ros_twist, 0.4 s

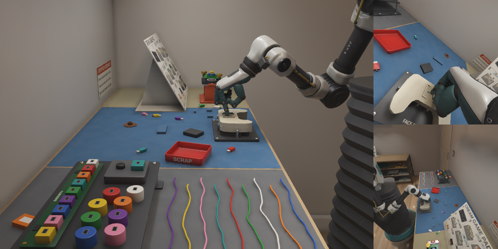R 407 -340 63, 3 -1 -100, 93 -37 4, 0, tips 21 43 80, 18 44 123, 6 43 75, -10 40 66, -23 39 60. Base. Camera 885 630 372, -32 -90 -31, -94 33 0

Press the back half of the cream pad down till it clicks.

twist: {linear: {x: 0.002, y: -0.001, z: 0.041}, angular: {x: 0.00, y: 0.00, z: 0.00}}
gripper: {position: 0.000}
thumb: {thumb_x: 0.000, thumb_y: 0.000, thumb_z: 0.000}
index: {index_x: -0.002, index_y: 0.008, index_z: 0.002}
middle: {middle_x: 0.000, middle_y: 0.000, middle_z: 0.000}
ring: {ring_x: 0.000, ring_y: 0.000, ring_z: 0.000}
little: {little_x: 0.000, little_y: 0.000, little_z: 0.000}
cmd_vel: {linear: {x: 0.000, y: 0.000}, angular: {z: 0.000}}
